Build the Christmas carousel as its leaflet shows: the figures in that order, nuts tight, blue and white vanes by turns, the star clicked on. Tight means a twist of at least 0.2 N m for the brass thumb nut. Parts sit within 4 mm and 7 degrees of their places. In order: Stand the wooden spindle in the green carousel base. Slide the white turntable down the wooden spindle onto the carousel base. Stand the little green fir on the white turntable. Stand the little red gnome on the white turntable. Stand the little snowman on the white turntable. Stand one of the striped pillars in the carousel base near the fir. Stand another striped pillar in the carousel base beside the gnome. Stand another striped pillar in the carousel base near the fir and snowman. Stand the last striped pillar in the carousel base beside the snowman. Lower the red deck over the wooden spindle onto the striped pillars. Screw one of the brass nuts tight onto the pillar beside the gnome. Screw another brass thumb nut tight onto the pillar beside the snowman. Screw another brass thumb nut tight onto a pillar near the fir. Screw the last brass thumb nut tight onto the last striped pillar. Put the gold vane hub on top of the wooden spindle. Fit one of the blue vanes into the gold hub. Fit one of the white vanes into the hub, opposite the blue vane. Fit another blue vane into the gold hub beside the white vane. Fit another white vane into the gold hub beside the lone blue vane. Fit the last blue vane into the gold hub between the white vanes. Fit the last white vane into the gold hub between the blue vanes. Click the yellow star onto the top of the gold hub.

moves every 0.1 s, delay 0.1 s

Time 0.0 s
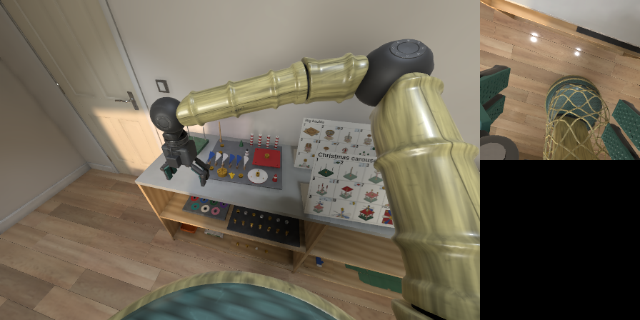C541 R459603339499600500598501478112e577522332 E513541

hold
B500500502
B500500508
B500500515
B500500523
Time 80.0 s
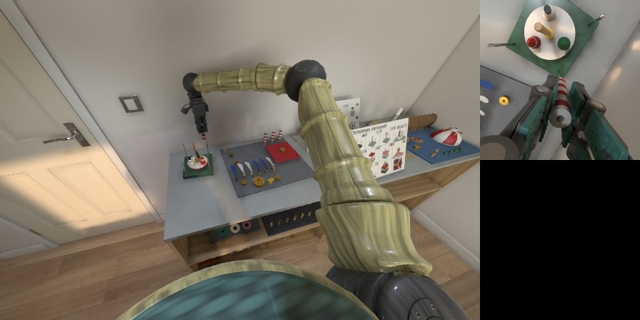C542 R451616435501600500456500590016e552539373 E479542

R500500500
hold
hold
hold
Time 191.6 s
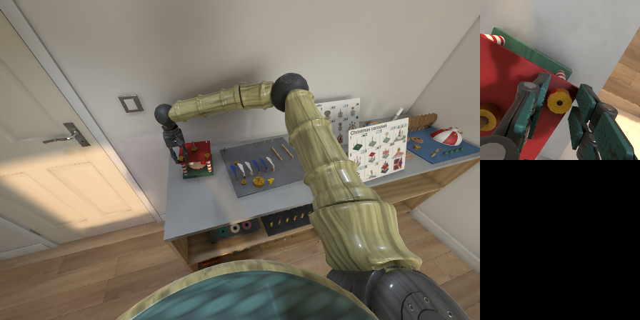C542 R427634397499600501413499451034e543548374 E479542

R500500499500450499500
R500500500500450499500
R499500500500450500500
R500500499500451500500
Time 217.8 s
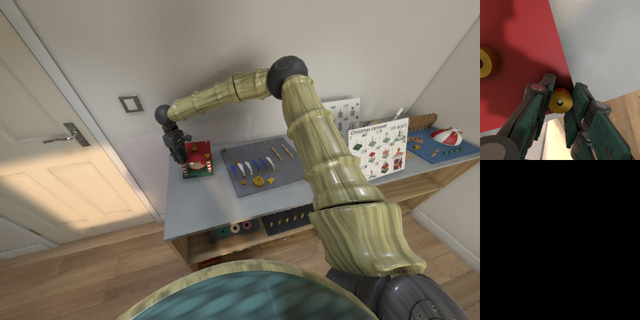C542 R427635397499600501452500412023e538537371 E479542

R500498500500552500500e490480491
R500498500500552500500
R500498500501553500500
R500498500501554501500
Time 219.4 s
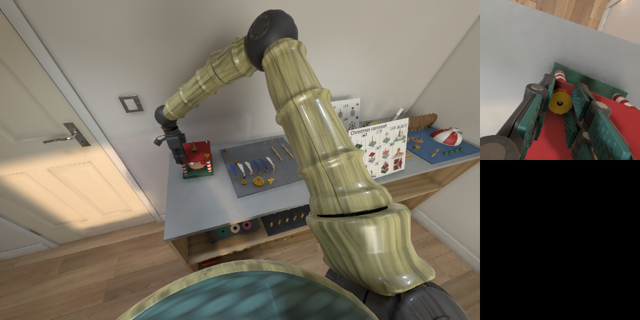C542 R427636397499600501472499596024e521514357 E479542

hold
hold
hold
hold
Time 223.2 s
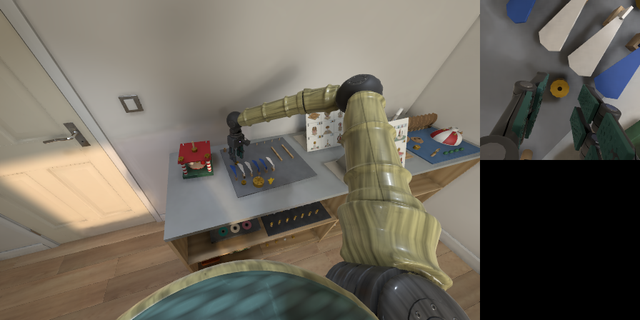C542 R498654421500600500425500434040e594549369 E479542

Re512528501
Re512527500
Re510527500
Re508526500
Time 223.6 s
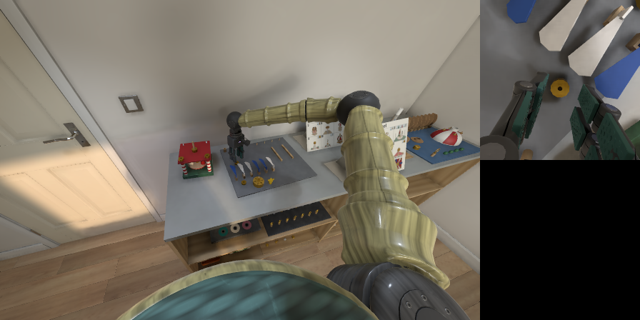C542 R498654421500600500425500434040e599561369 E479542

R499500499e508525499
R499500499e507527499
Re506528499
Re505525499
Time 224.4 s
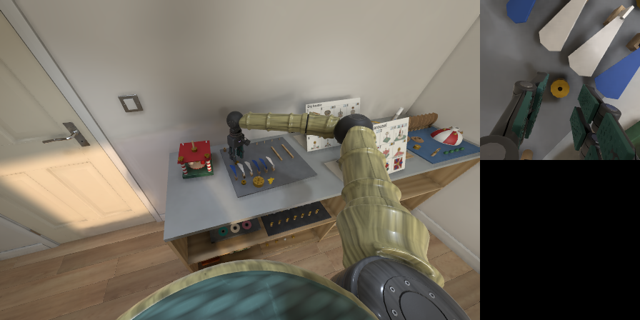C542 R498654421500600500424500434040e604579368 E479542

hold
R500508500
R500516499
R500519499e499511500
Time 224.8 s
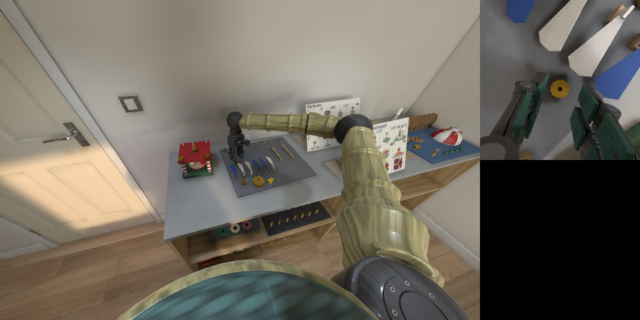C542 R498655421500600500424500434040e604579369 E479542

R499518499501500500500
R499513499
R499509499
R500503500
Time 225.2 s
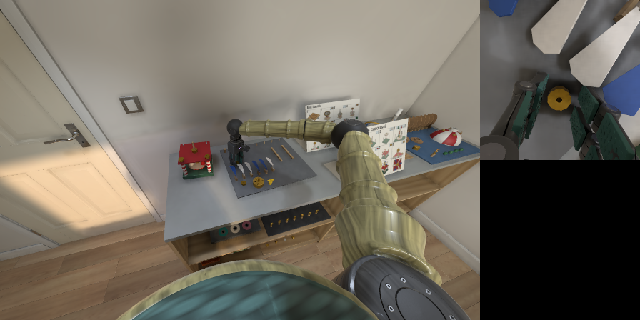C542 R498664421500600500424500435040e603584369 E479542

R500501500500500500460
hold
hold
hold
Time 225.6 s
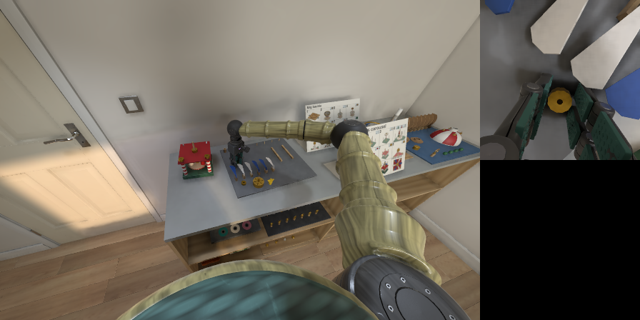C542 R498665421500600500424500435024e603584369 E479542

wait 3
R500499499
R500496499
R499482500500499500500
R497466501500497500500
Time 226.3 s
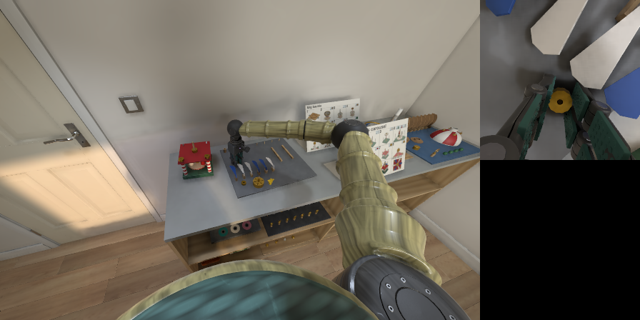C542 R498664421500600500425500434024e603584368 E479542

R492454501500492500500e499484501
R487450501500486500500
R479452503499476500500
R472458504499468500500
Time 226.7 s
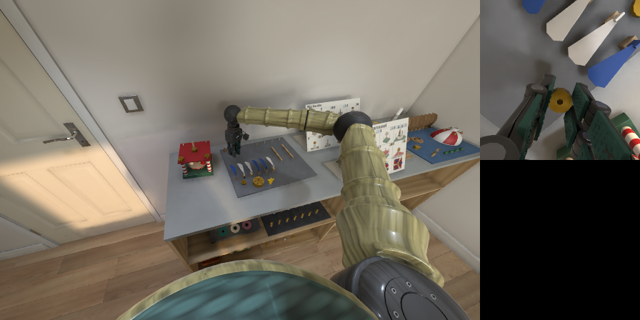C542 R494643422499600501437500423024e602576369 E479542

R468470504500464499500
R467480504500463500500e469495510
R466488504500462500500e469498509
R467493504500462500500e470500508
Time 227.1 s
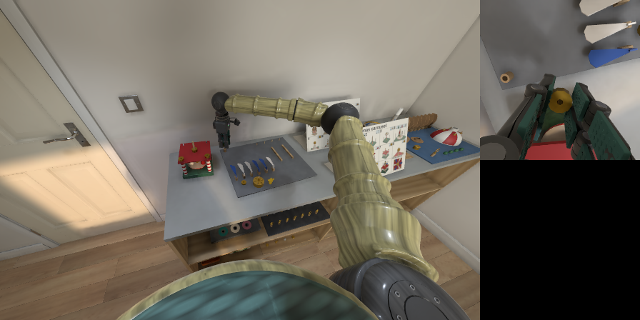C542 R480631424500600500487500401023e591570373 E479542

R467494504500462500500
R467494504500462501500
R467494504500461501500
R468495504500462500500
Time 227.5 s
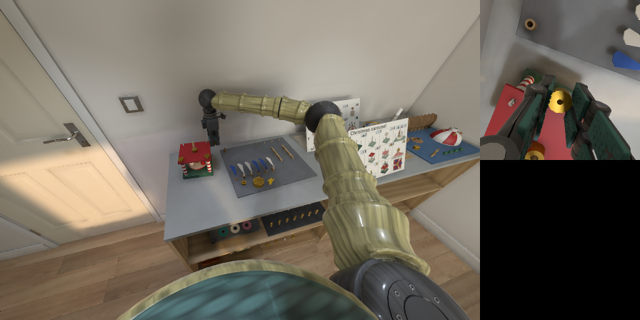C542 R466629426500600499544500410023e577570376 E479542

R467495504500462500500
R467494504500461500500e467501503
R467494504500461501500e468502502
R467495504500462501500e468502501
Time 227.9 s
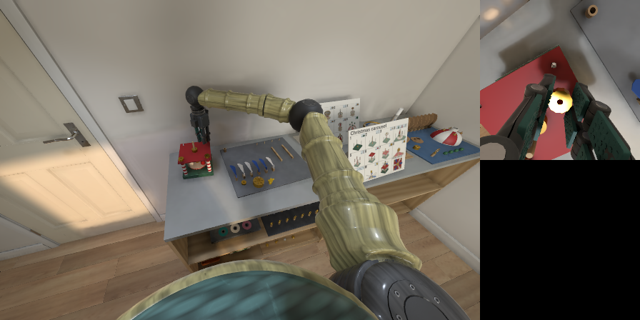C542 R451627428500600499587499450023e562569378 E479542

R467494504501462500500
R467495504501462500500
R467495504500462500500
R468496504500462501500
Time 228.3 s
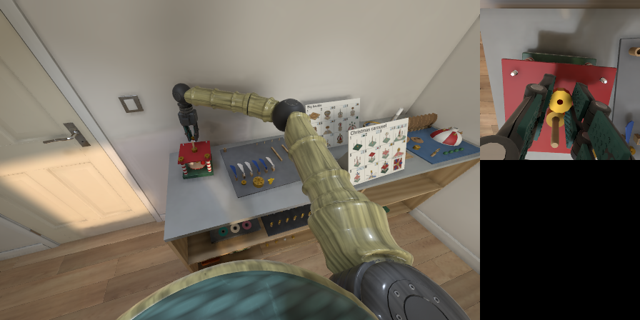C542 R437625430500600499600500506023e547569378 E479542

R469498504500463501500
R470501504501464500500
R474505503501469500500
R480509502500476500500
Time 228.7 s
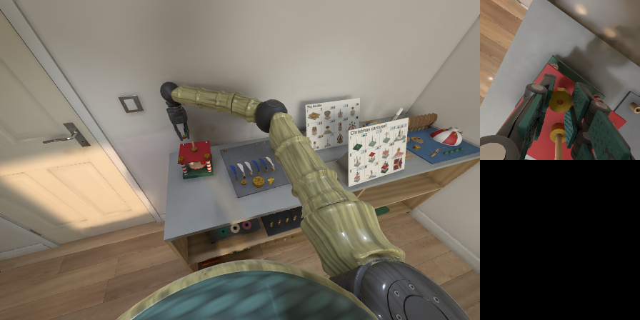C542 R423624431500600499582500557023e531569376 E479542

R488512501500485500500
R495512500501493501500
R499507500
hold
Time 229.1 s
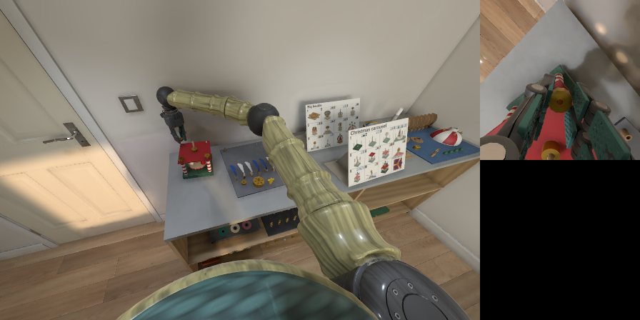C542 R419629432500600500569500572023e525572375 E479542

hold
hold
hold
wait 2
R503502497
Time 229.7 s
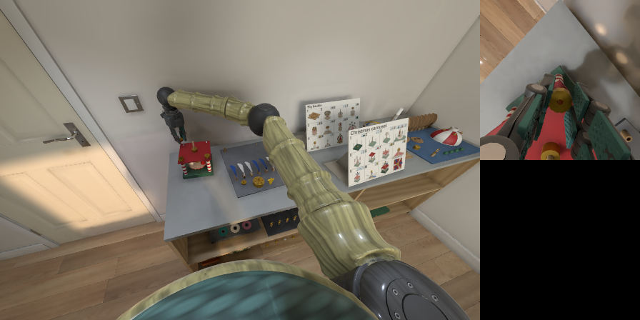C542 R419629432500600500569500572023e525572375 E479542

R506504495499500500500
R507504495499500501500
R505504496
R502505497
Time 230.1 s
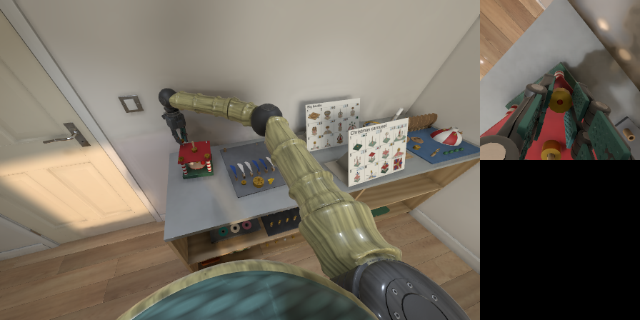C542 R421631430499600500569501572023e528573376 E479542

R500506499e502509500
R500507500e501508500
R500507500
hold
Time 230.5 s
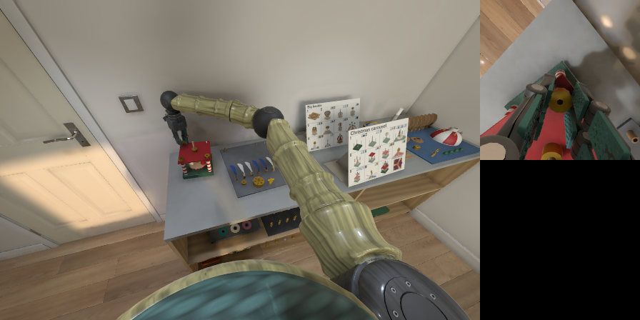C542 R421634430499600499569501572023e530576376 E479542

hold
R500502500500513500500
R500502500500528500500
R500502500500540500500
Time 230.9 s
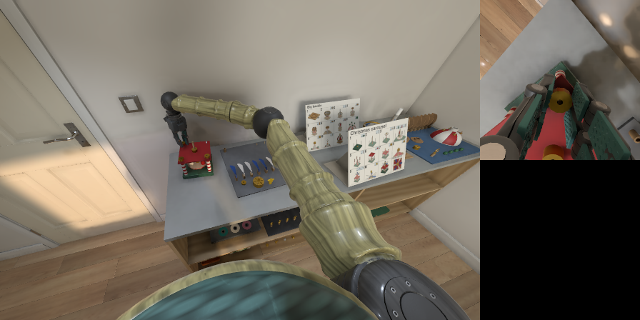C542 R421634430499600499579502562023e529576376 E479542

R500502500499547500500
R500502500499550499500
R500502500499550499500
R500502500500550499500
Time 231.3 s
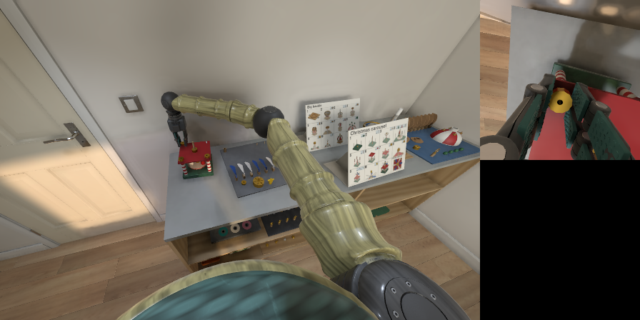C542 R421634430498600499600502506023e529575376 E479542

R500502500500550499500e500502500
R500502500500551499500
R500502500499551499500
R500502500499551499500
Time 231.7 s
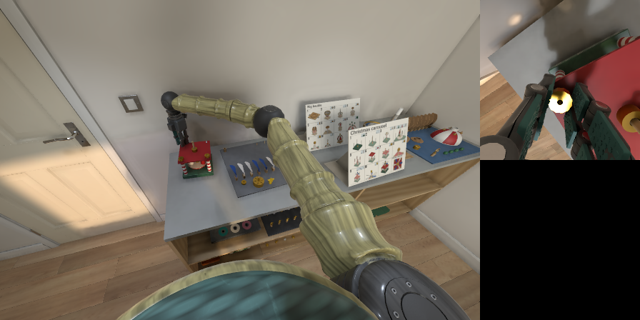C542 R421634430498600499570501429023e530574376 E479542

R500502500500550499500
R500502500500550499500
R500502500499550499500e498501500
R500502500499550499500
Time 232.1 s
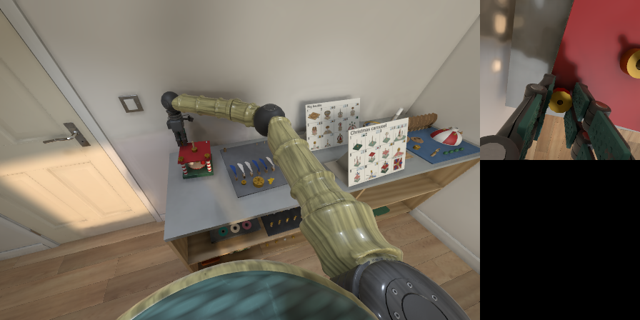C542 R421634430498600500511500401023e530573377 E479542

R500502500499551499500
R500502500500551499500
R500502500500550499500
R500502500499550500500e501502500
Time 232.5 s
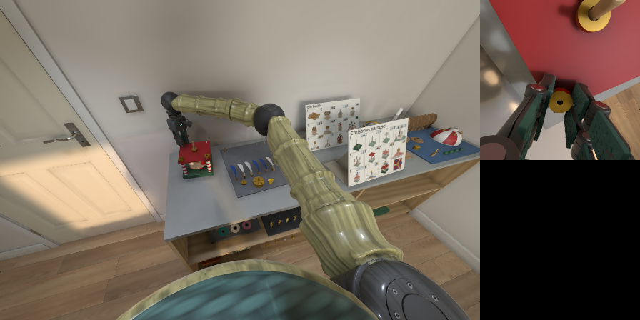C542 R421634430498600500440499420023e530573376 E479542

R500502500499550500500
R500502500499550499500
R500502500499551499500
R500502500500551499500
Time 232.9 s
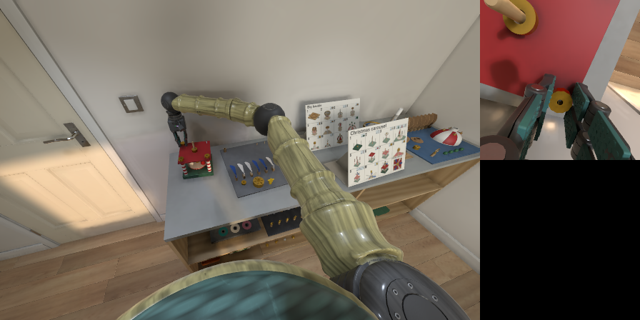C542 R421634430498600500401498483023e530572376 E479542

R500502500500550499500
R500502500500550499500e498501500
R500502500500551499500
R500502500499551499500
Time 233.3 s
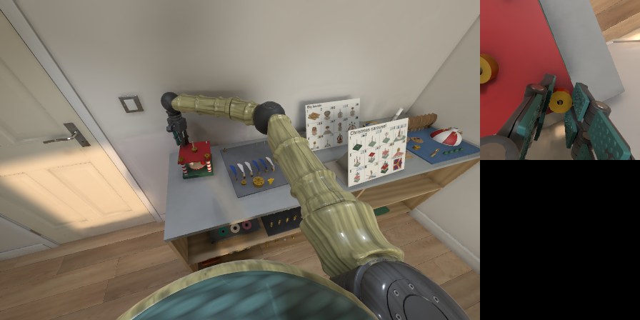C542 R421634430498600500417499556023e530571376 E479542

R500502500499550499500
R500502500499550499500
R500502500499545499500
R500502500499537499510
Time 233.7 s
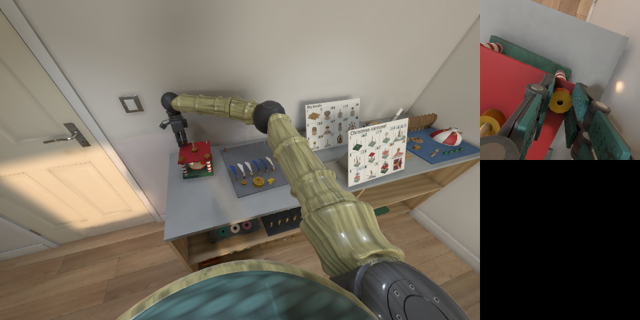C542 R421634430498600500479500598023e529570376 E479542

R500502500499523499500
R500501500500509499500
R500499500500502500500
hold
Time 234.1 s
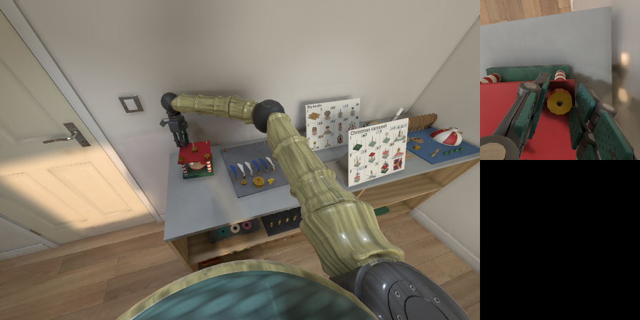C542 R422635430499600499515501599034e529569376 E479542

R500500500500490500500e501504500
R499500500500477500500
R500500499500464500500
R500499499500455500500
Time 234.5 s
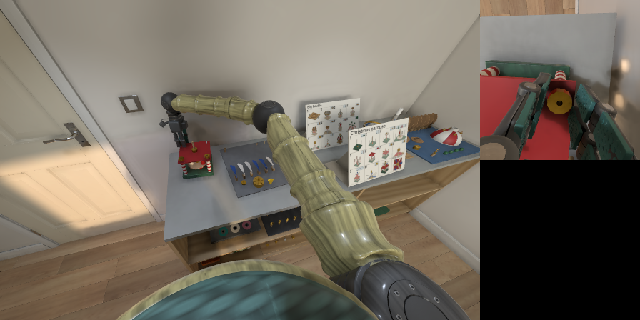C542 R421635430499600499492501600034e529570376 E479542

R500500500500451501500
R499500500500449501500
R500500500501449500500
R500500499501449500500e500506501
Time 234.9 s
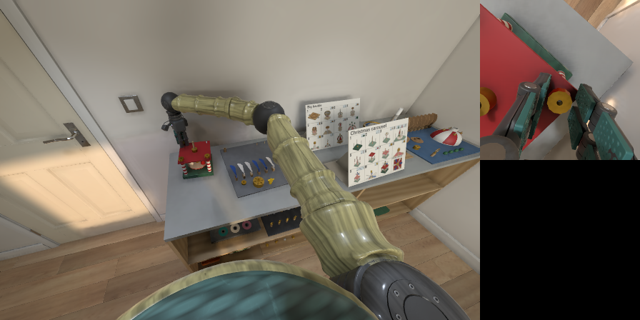C542 R421635430499600499433500574034e529571376 E479542

R500500499500449500500
R500501500500449501500
R500499500500449501500
R500499499500449500500
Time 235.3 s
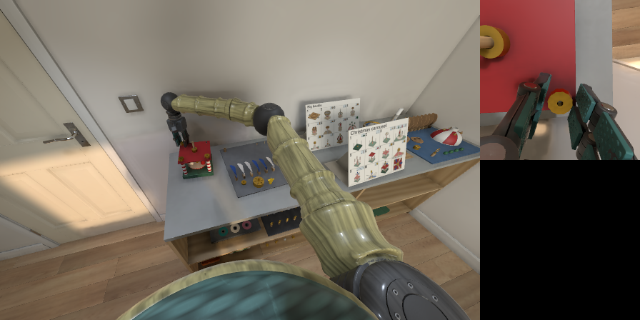C542 R421635430498600500400498505034e530572376 E479542

R499499499500449500500
R499500500500449501500
R500500500500449501500
R500500500501449501500
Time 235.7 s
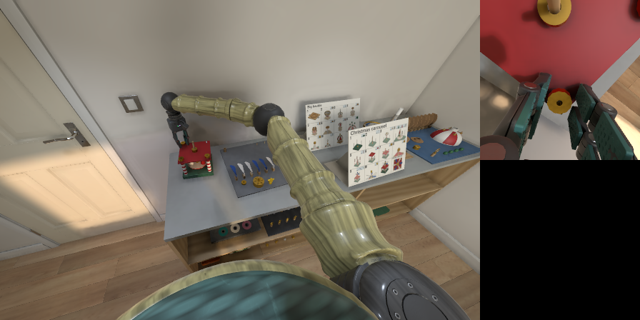C542 R421635430498600499432498427034e530573376 E479542

R500500499501449501500e502505501
R500500499500450500500
R500500500500450500500
R499501500500449500500
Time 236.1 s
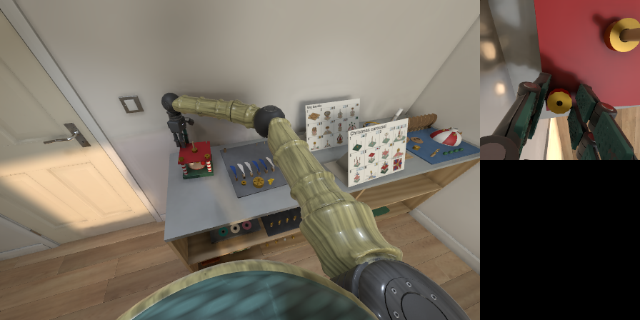C542 R421635430498600499493499400034e530575376 E479542

R500500500500449500500
R500500499500449500500
R500499500500449501500e500503500
R500499500500449501500
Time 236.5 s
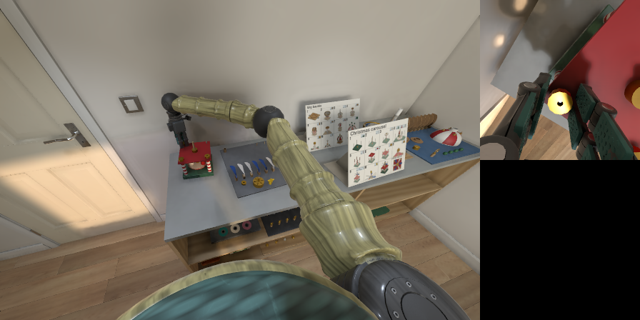C542 R421635430499600499565500424034e529575376 E479542

R500500500501449500500
R500499500501449500500
R500500499500449501500
R500500499500449501500
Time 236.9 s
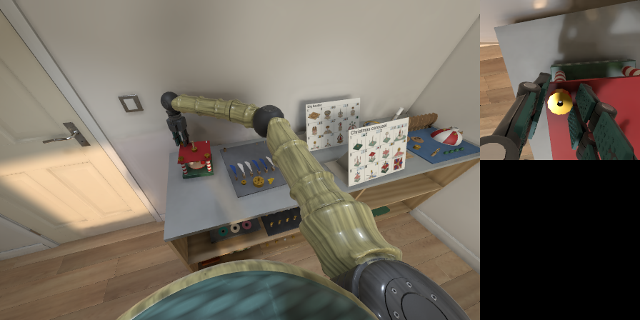C542 R421634430499600499600501491034e529574376 E479542

R500500500500449500500
R500500500500453500500e498504500
R499500499500461500500
R500500500501472500500
